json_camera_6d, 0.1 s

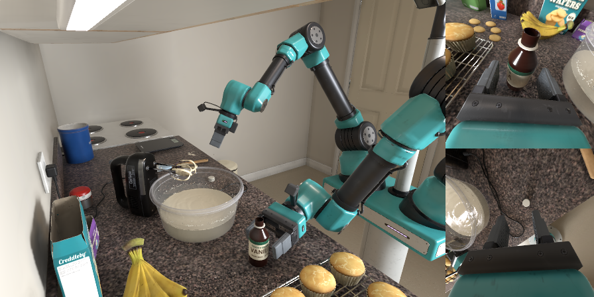R -24 -24 976, -39 90 19, 7 -18 98, 45. L 95 215 619, -74 43 -52, -65 -25 72, 70. Camera 467, -2 -94 -35
{"right": {"position": [-0.024, -0.024, 0.976], "rotation": [-0.918, -0.396, -0.011, 0.066, -0.179, 0.982], "gripper": 0.045}, "left": {"position": [0.095, 0.215, 0.619], "rotation": [-0.178, -0.866, -0.468, -0.652, -0.253, 0.715], "gripper": 0.070}}

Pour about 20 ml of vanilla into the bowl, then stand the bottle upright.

{"right": {"position": [-0.024, -0.024, 0.976], "rotation": [-0.918, -0.396, -0.011, 0.066, -0.179, 0.982], "gripper": 0.045}, "left": {"position": [0.115, 0.191, 0.629], "rotation": [-0.190, -0.856, -0.481, -0.658, -0.252, 0.709], "gripper": 0.070}}
